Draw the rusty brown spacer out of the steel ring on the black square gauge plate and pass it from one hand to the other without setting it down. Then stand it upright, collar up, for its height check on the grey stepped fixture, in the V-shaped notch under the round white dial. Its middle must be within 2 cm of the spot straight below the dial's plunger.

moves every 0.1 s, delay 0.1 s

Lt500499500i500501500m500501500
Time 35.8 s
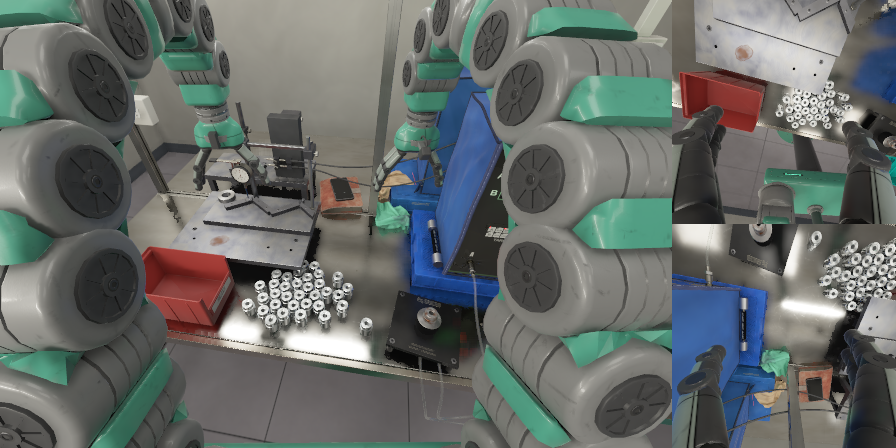C543 R537599394500600500400500495126t500425646i512574647m488574647e543516333 L436594389500600500600500505126t500575645i512426647m488426647e437513327

R502505495t500506500i500494500m500494500 Lt500494500i500506500m500506500
R504513485t500512500i500489500m500489500 Lt500488500i500512500m500512500
R507521474500499500500t500511500i500489500m500489500 Lt500489500i500511500m500511500
R509528465t500509499i500490499m500490499 Lt500491500i500511500m500511500
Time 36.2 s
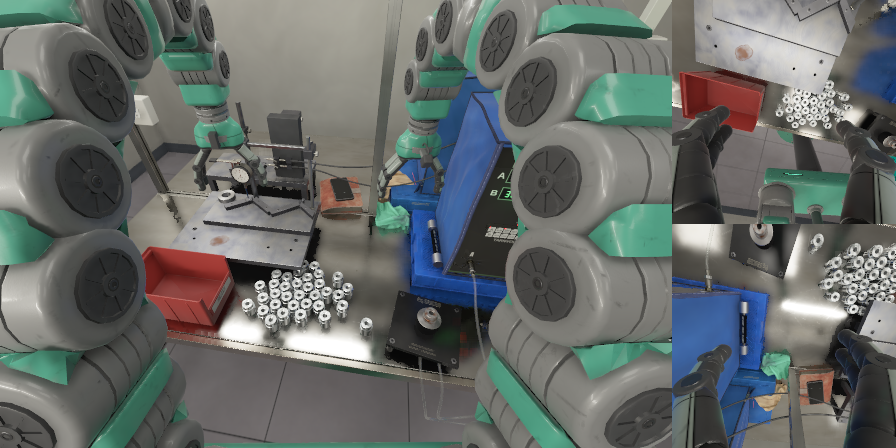C543 R539604388500600500400500494110t500436646i512563647m488563647e545515328 L436594389500600500600500505110t500564646i512437647m488437647e437512327

R511532459500499500500t500507500i500489500m500489500 Lt500493500i500511500m500511500
R512534458500499500500t500506500i500489500m500489500 Lt500495500i500511500m500511500
R512533458t500506500i500495500m500495500 Lt500494500i500504500m500504500
R511534458499498500500t500506500i500496500m500496500 Lt500493500i500504500m500504500
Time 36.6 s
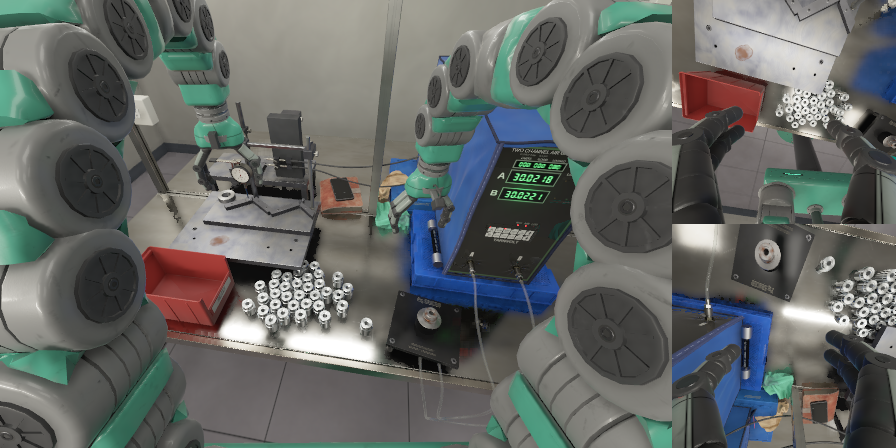C543 R544619371500600501400500493090t500444646i512551647m488551647e549516316 L436594389500600500600500505091t500556646i512449647m488449647e436512327

R511534457t500505500i500501500m500501500 Li500499500m500499500
R512534458t500502501i500494500m500494500 Lt500498500i500506500m500506500
R512535458499499500500t500499500i500498500m500498500 Lt500501500i500502500m500502500
R511533459t500501500i500500499m500500499 Lt500499500i500500499m500500499
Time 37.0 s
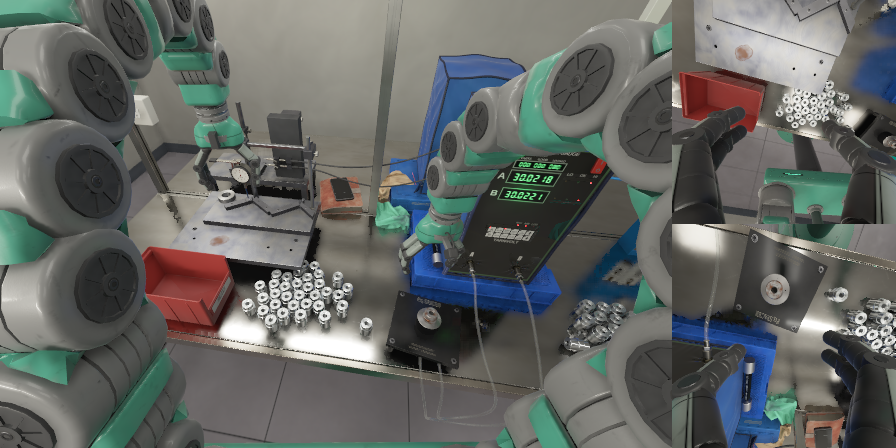C543 R549634353500600500400500491084t500448646i512548647m488548647e553520307 L436594389500600500600500505083t500552646i512452647m488452647e436512327

R509528465499499500500t500510499i500494500m500494500 Lt500490500i500506500m500506500
R507521474500499500500t500502499i500499500m500499500 Lt500498500i500501500m500501500
R504512483t500504499i500496500m500496500 Lt500496499i500504500m500504500
R502504494t500498500i500502500m500502500 Lt500502499i500498500m500498500
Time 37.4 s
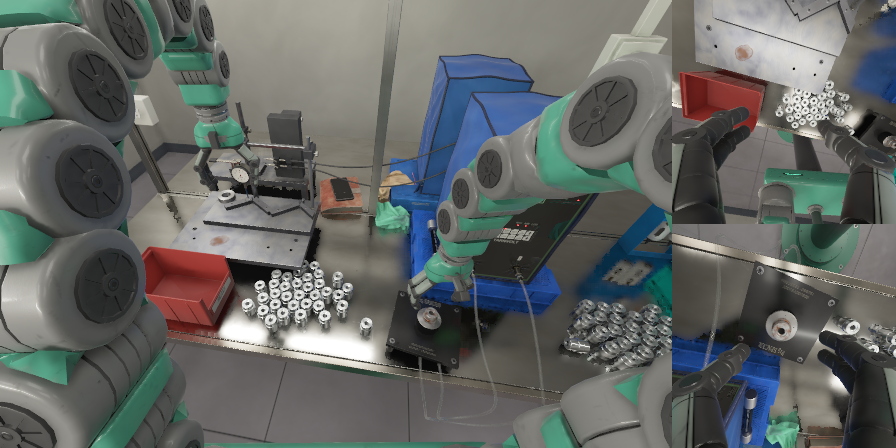C543 R551643341500600501401500490077t500452645i512546647m488546647e555523303 L436594389500600500600500505076t500548646i512454647m488454647e437512327

hold
Rt500498500 Lt500502500
Rt500501500i500499500m500499500 Lt500499500i500501500m500501500
R500503501t500507500i500493500m500493500 Lt500494500i500507500m500507500
R501508502t500512500i500488500m500488500 Lt500488500i500512500m500512500
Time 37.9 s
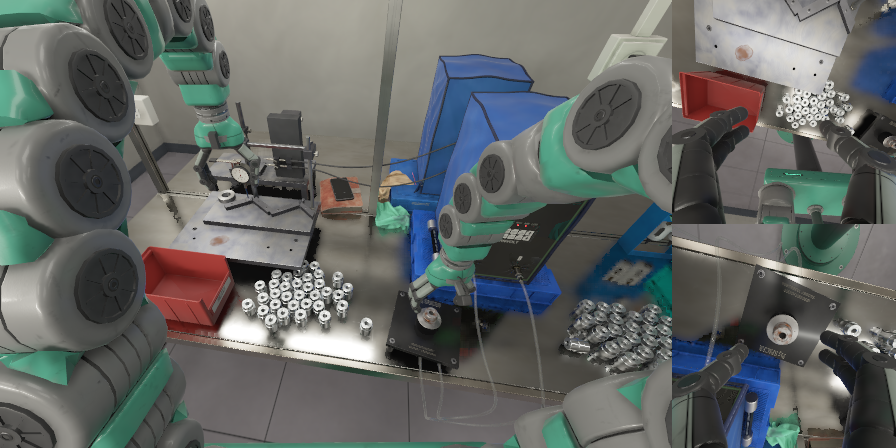C543 R552643341500600500401500490078t500452645i512547647m488547647e555523303 L436594389500600500600500505077t500548645i512453647m488453647e437512327

R501514503499500500500t500511500i500488500m500488500 Lt500489500i500511500m500511500
R501517503t500511500i500488500m500488500 Lt500497500i500502500m500502500
R501517503t500501500i500499500m500499500 Lt500489499i500509499m500509499
R501516502t500508499i500494499m500494499 Lt500499500i500501500m500501500
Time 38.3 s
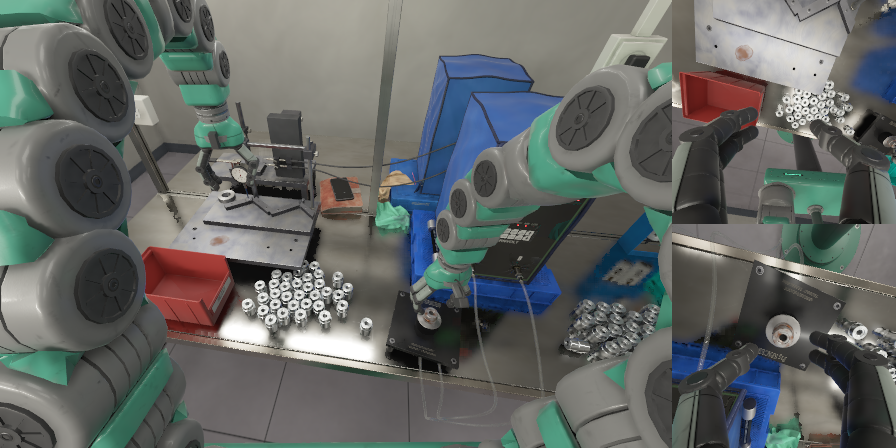C543 R552649342500600499401500490050t500465646i512533647m488533647e556527309 L436594389500600500600500505058t500538645i512463647m488463647e437512327

R501515501t500503500i500497500m500497500 Lt500491499i500508499m500508499
R501514500t500505500i500495500m500495500 Lt500502500i500499500m500499500
R500513500t500506499i500495499m500495499
R500511500t500515496i500489497m500489497
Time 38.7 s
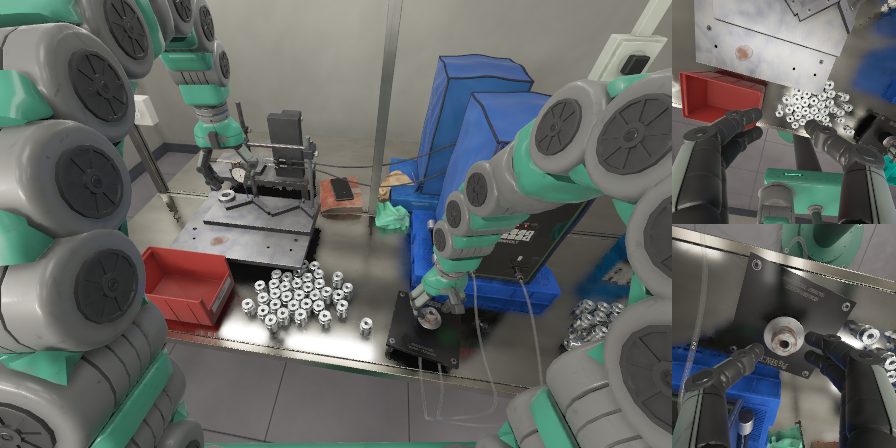C543 R552655343500600499401500490042t500470645i512529646m488529646e556531313 L436594389500600500600500505047t500532645i512468646m488468646e437512327

R500508500t500503500i500498500m500498500
R500503500500500501500t500495501i500503501m500503501
Rt500492502
R500500500t500495501i500503501m500503501
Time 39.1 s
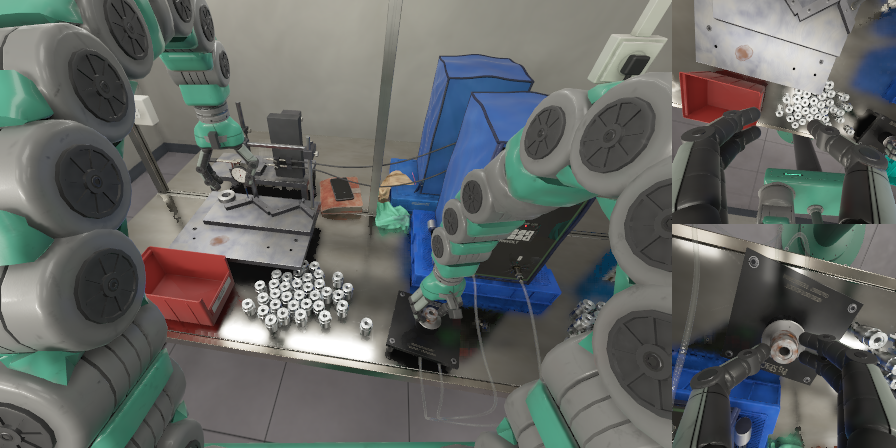C543 R552658343499600499401499490036t500473645i512526646m488526646e556532315 L436594389500600500600500505051t500535645i512466646m488466646e437512327

Rt500499501i500501501m500501501
Rt500505500i500496500m500496500
Ri500495500m500495500
Rt500505500i500495500m500495500
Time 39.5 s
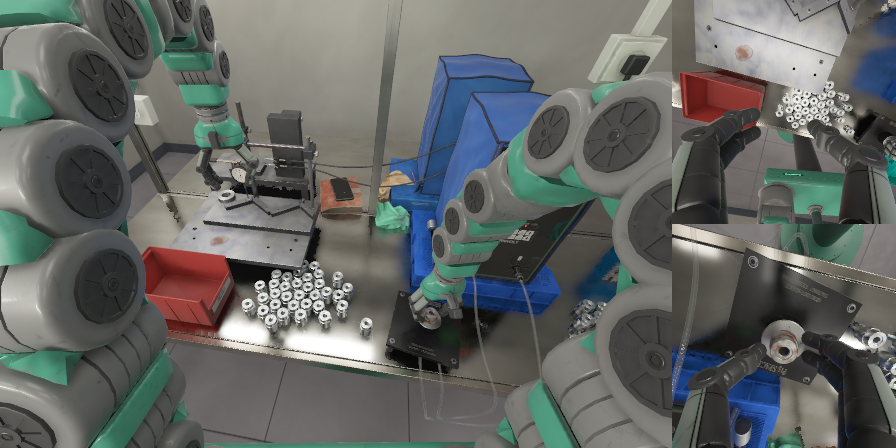C543 R552658343499600499401499490034t500474646i512525647m488525647e556532315 L436594389500600500600500505051t500535645i512466646m488466646e437512327

Rt500505500i500495500m500495500
Rt500505500i500495500m500495500
Rt500501500i500495500m500495500
Ri500495500m500495500
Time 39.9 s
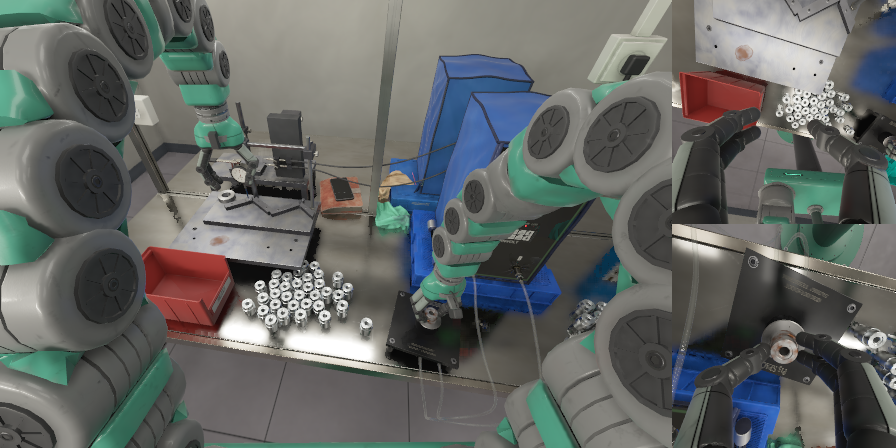C543 R552658343499600499401499490025t500477646i512519647m488519647e556532315 L436594389500600500600500505051t500535645i512466646m488466646e437512327

Rt500501500i500499500m500499500
Rt500511497i500494498m500494498
Rt500520492i500487495m500487495
Rt500525489i500483493m500483493
Ri500483493m500483493
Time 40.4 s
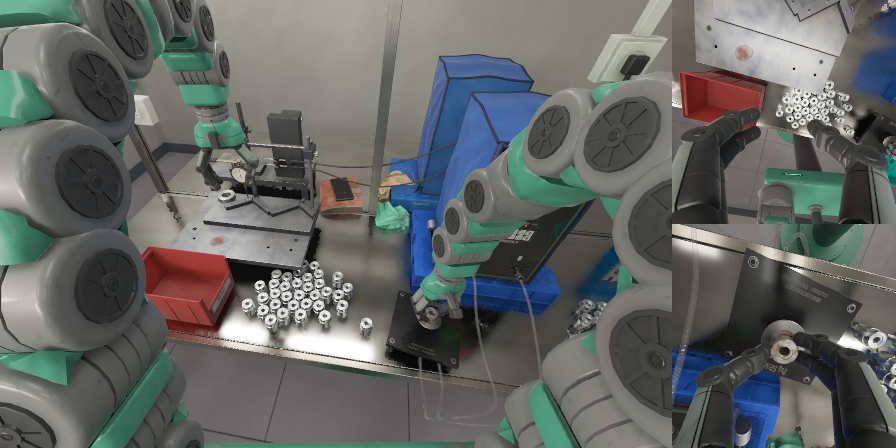C543 R552658343499600499401499490021t500480645i512518646m488518646e556532315 L436594389500600500600500505051t500535645i512466646m488466646e437512327

R500495500i500483493m500483493 L502501498502502499500
R500487500e495491491 L506503495504505498500
R499477501e495486485 L509504491507508497500
R497470501500499500500e498482481 L512507487509511496500
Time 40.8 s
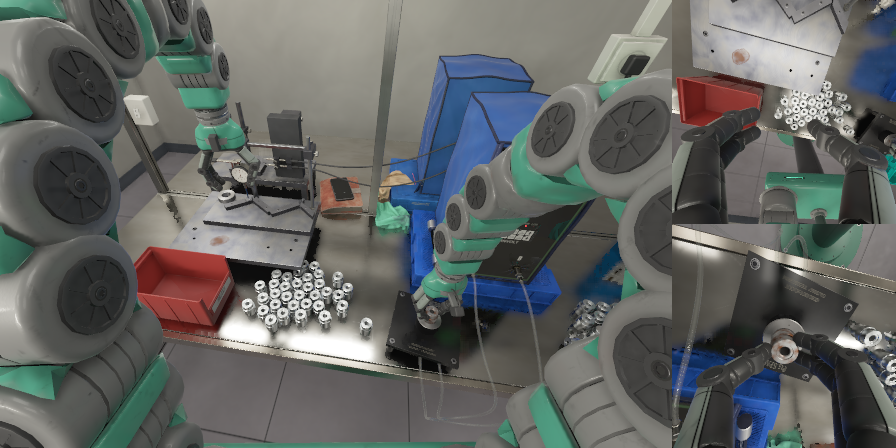C543 R552653343499600499401499490020t500480645i512517646m488518646e555529311 L438595387503600505600498499051t500535645i512466646m488466646e436511322

R490465504499498502500 L514506486511514495500
R480461510498496504500 L515507485511515495500
R468465517497493506500 L516507485511514494500
R459474521497491508500 L515506485511514494500
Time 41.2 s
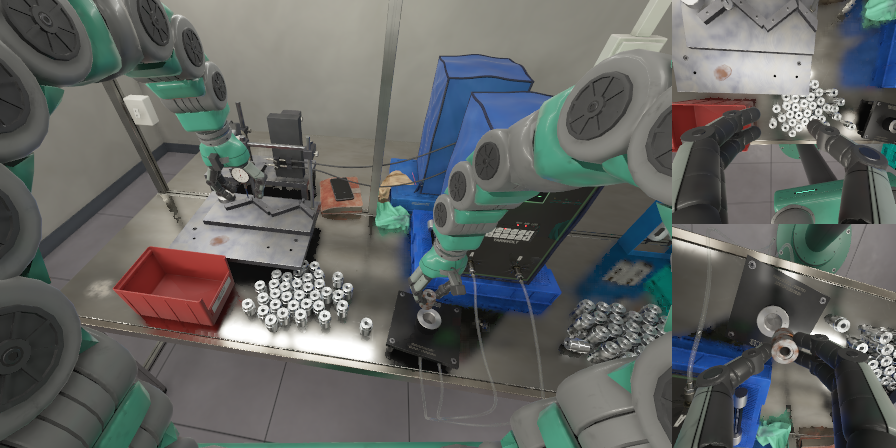C543 R544638346494600497402494484020t500480645i512518646m488518646e556522307 L444598381512597520597493478051t500535645i512466646m488466646e431510308

R455481523496491509500 L515508485511514494500
R454483522496490510500 L515507485512514494500
R454483524497490510500 L515507486511514494500
R453484523496491510500 L514508485511515494500
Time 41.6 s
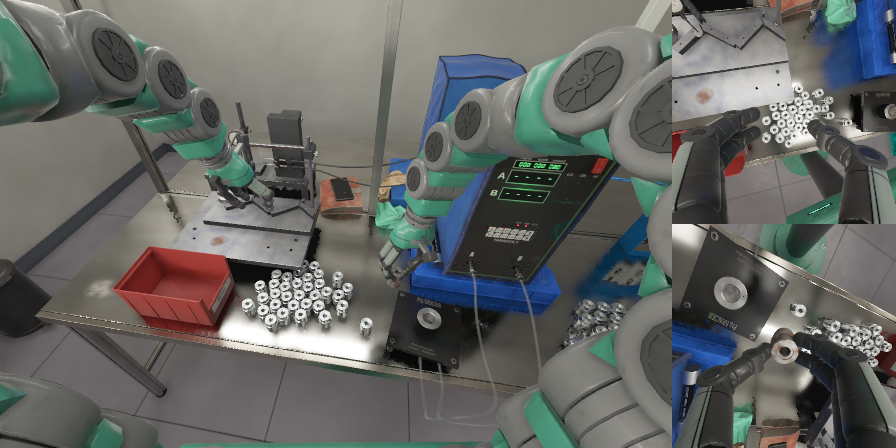C543 R525630356482598490406480471020t500480645i512518646m488518646e555522317 L451601375524592532590491457051t500535645i512466646m488466646e422513296

R453484523496491510500 L514508486511515494500
R454484523497490510500 L515508486511514494500
R455484522497490510500 L514507486511514494500
R454484523497491510500 L514508486511515494500
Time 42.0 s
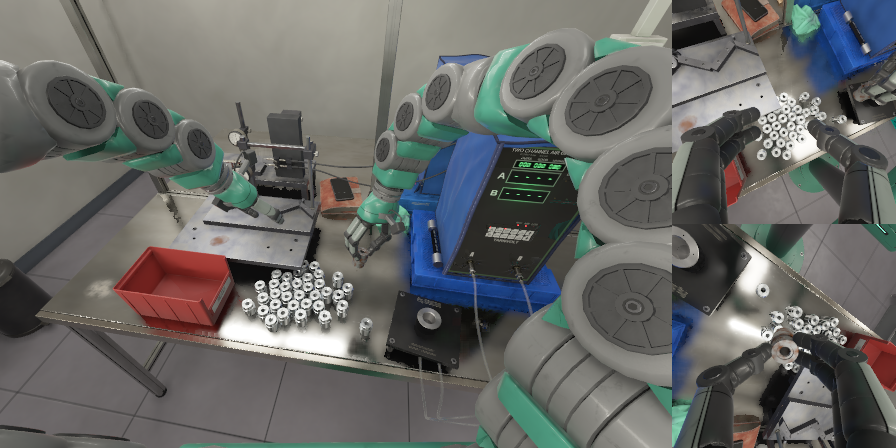C543 R505623365471594481415466460020t500480645i512517646m488518646e550526330 L458605370538583540578494438051t500535645i512466646m488466646e411519288

R454484522497491510500 L515509487511515494500
R455485521497491510500 L517511489510515494500
R462487519498492508500 L521513497509512494500
R471491514498494506500 L527517507506508496500
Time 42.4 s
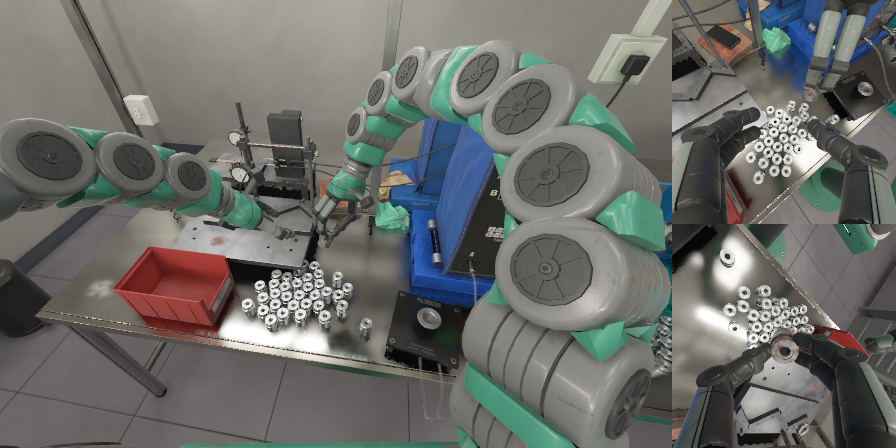C543 R487616374463588471426453451020t500480645i512517646m488518646e541531342 L467608366553573543564499423051t500535645i512466646m488466646e401530287

R482494508499497504500 L527519513503505498500
L523517517
R499500501 L519514516
L516512514
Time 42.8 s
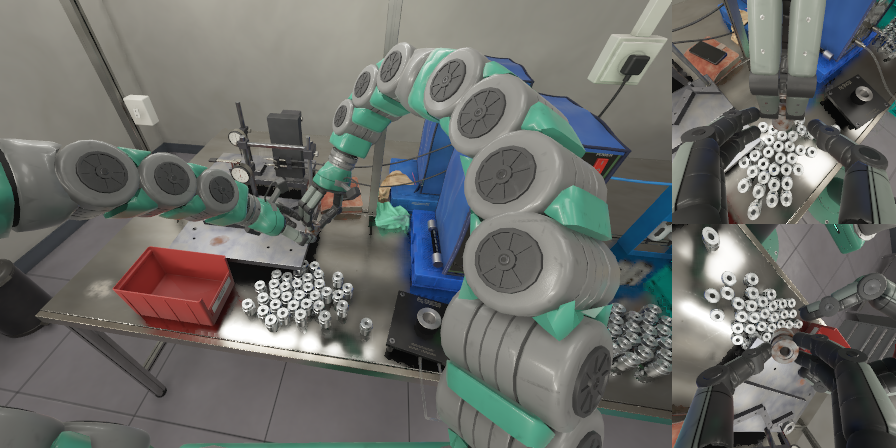C543 R482615376461587470429450450020t500480645i512517646m488517646e537533345 L477615371556571542560500420052t500535645i512466646m488466646e405534298

L509508510
L503504505
hold
hold
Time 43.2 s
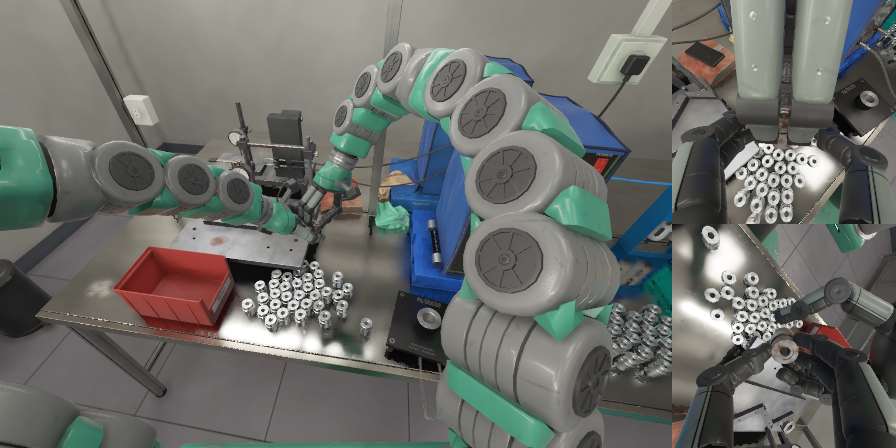C543 R482615376460587470429450450020t500480645i512517646m488517646e537533345 L480617374556571542560500420052t500535645i512466646m488466646e407535302

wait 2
Lt500497500i500503500m500503500
Lt500496500i500505500m500505500
Lt500496500
Lt500496500i500505500m500505500
Lt500496500i500505500m500505500
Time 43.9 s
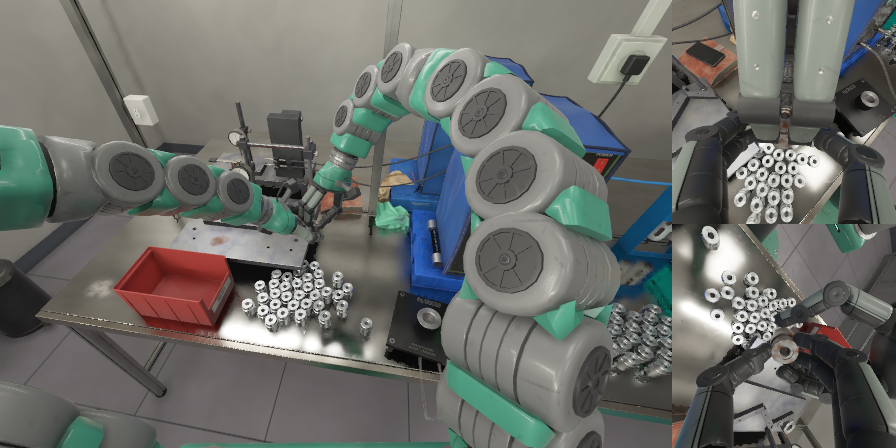C543 R483615376460587470429450450020t500480645i512517646m488517646e538533345 L480617374556571543560500420044t500531645i512470646m488470646e407535302

Lt500496500
Lt500496500i500504500m500504500
Lt500496500i500504500m500504500
Lt500496500i500504500m500504500
Lt500496500i500504500m500504500
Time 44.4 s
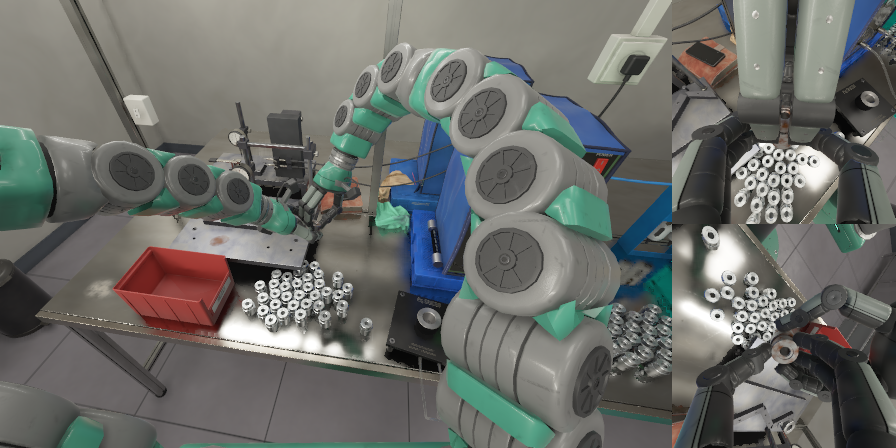C543 R483615376460587470429450450020t500480645i512517646m488517646e538533345 L480617374556571543560500420032t500525645i512477646m488477646e407535302

Lt500501500i500504500m500499500
Lt500499500i500500501m500501500
Lt500490497i500506498m500508498
Lt500481494i500512496m500514496
Lt500483494
Lt500483494i500513496m500513496
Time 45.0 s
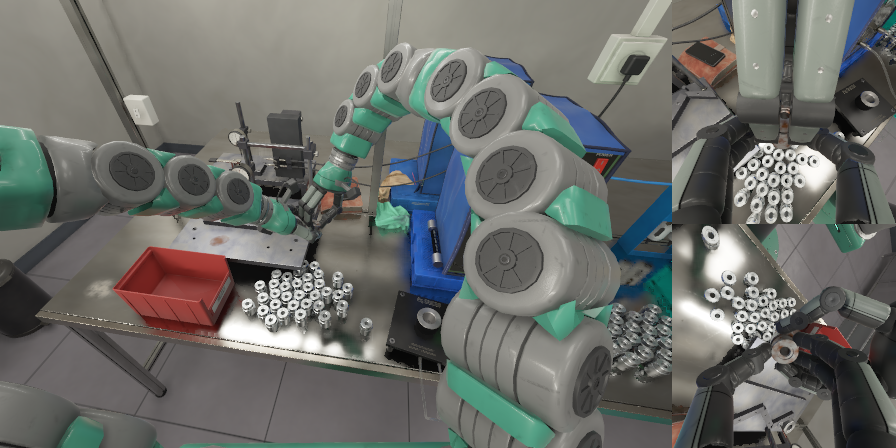C543 R483615376460587470429450450020t500480645i512517646m488518646e538533345 L480617374556571543560500420026t500523645i512480646m488479646e407535302

Lm500514496
Lt500483494i500514496
Lt500482493i500514495
Rt500516494i500487496m500487496 Lm500514495
Rt500505499i500496499m500496499 Lt500481493i500515495m500515495
Rt500499500i500501500m500501500
Rt500499500i500501500m500501500
Rt500499500i500502500m500502500 Lt500480492i500515494m500516495
Rt500498500i500502500m500502500 Li500516494
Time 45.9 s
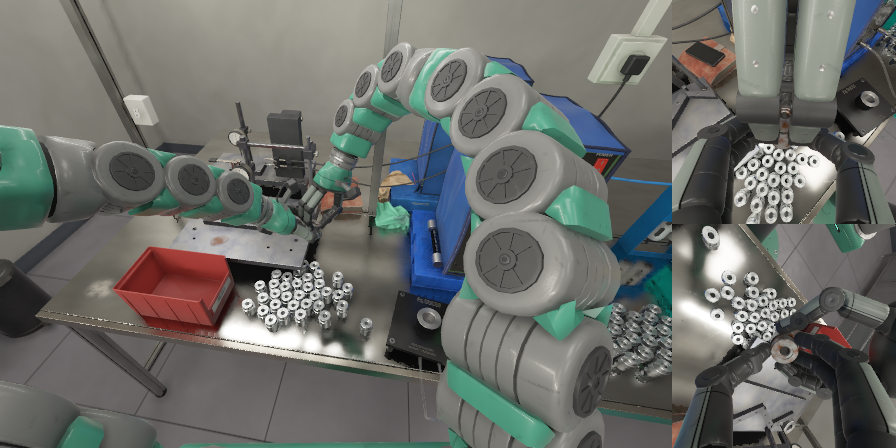C543 R483615376460587470429450450025t500478646i512519647m488519647e538533345 L480618374556571542560500420026t500523645i512480646m488479646e407535302

Rt500494500i500507500m500507500 Lt500479491m500516494
Rt500492500m500507500 Lm500517494
Rt500496500i500505500 Lt500478491i500517494
hold
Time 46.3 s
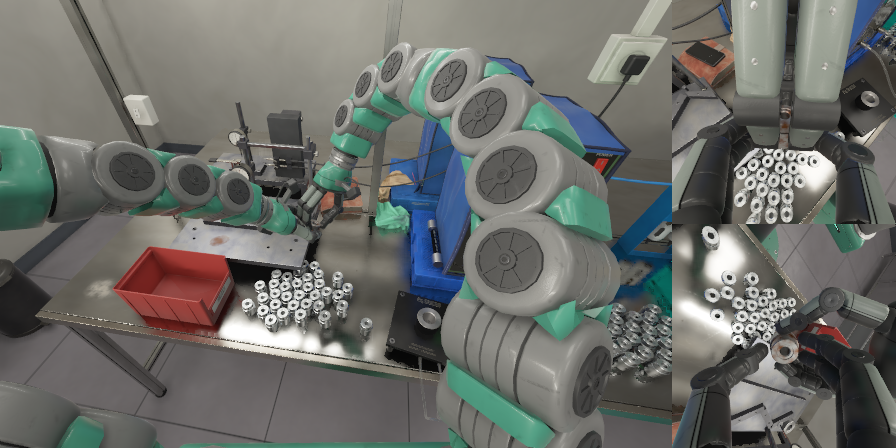C543 R483615376460587470429450450037t500471646i512525647m488526647e538533345 L480618374556571543560500420026t500522645i512480646m488479646e407535302

R501498500 Lt500477491m500518494
R505490503i500501500
R511481506
R521479506
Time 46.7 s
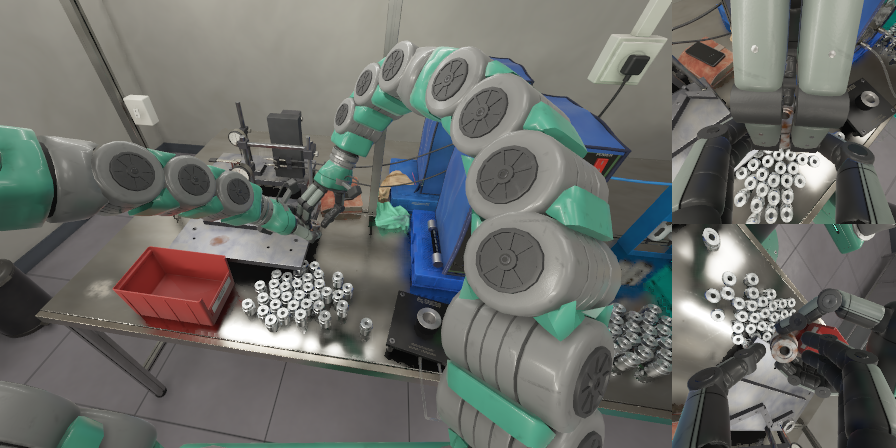C543 R484612377460587470429450450039t500471646i512527647m488527647e539531344 L480618374556571543560500420026t500522645i512480646m488479646e407535302

R532483501 L498500501500499500500
R543491494 L489504507500496500500
R550497490 L479508514499493500500
R552499489 L469512522498489501500
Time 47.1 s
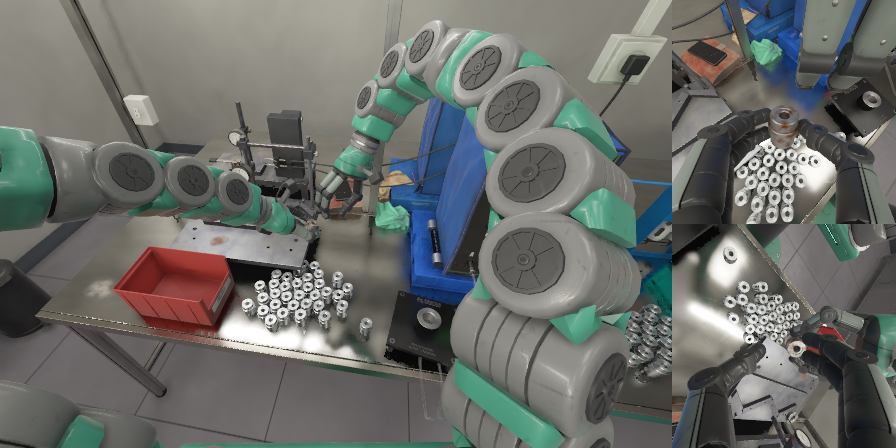C543 R499606376460587470429450450039t500471646i512527647m488527647e551528340 L477619376554571544563500422026t500522645i512480646m488479646e406535303

R549500490 L461514528498487501500
R539501492 L457517530498486501500
R527500494 L457518530498485502500
R513500497 L457518530498485502500
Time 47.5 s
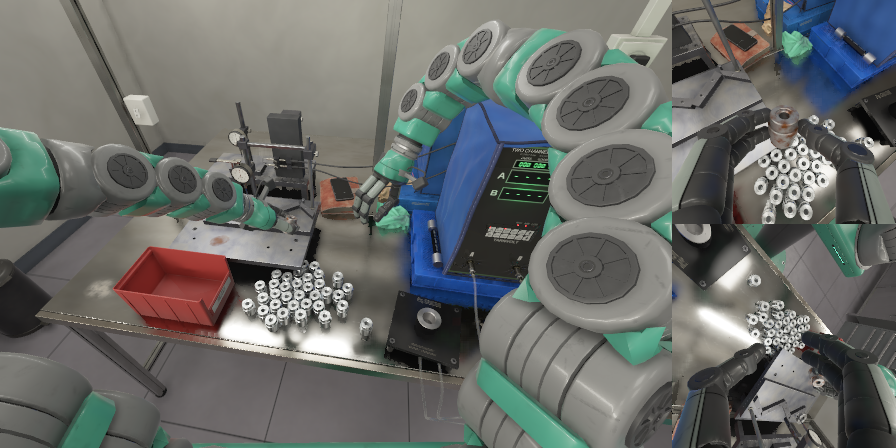C543 R517607372460587470429450450039t500471646i512527647m488527647e564528335 L460625388546573551576498435026t500522645i512480646m488479647e403537309

L457517530498485502500
R500500499 L456517530499484502500
L457517531499484502500
L458517531498485502500
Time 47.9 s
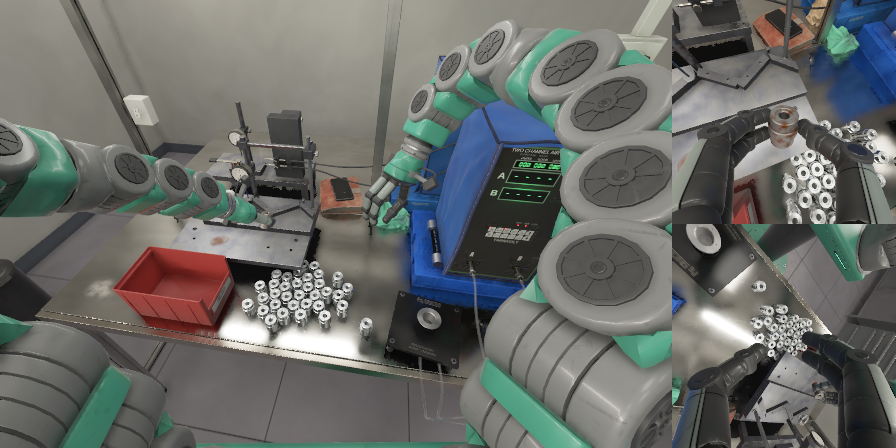C543 R519606372460587470429450450039t500471646i512527647m488527647e564527335 L442632401533575558588498453026t500522645i512480646m488479647e402540317

L459519531498485502500
L461519534498484503500
L467521535498485502500
L478522536499486502500
